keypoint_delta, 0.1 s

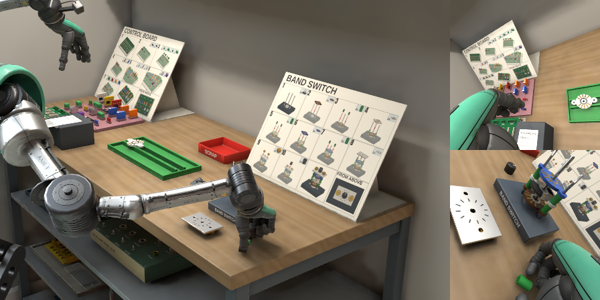R 57 689 1264, 0 100 0, 30 0 95, 14, tips 17 27 107, 17 68 107, 6 44 74, -10 40 66, -21 39 60. L -422 397 1798, 0 100 0, -39 0 -92, 96, tips 15 12 123, 21 -106 124, 4 -106 125, -13 -107 122, -28 -104 102. Base. Camera 1525, 0 34 94, 100 -1 0

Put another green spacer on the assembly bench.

R499499500502501507498501493t500505500i500495501m499500500r500500500l500500500 L500500500 B500500500
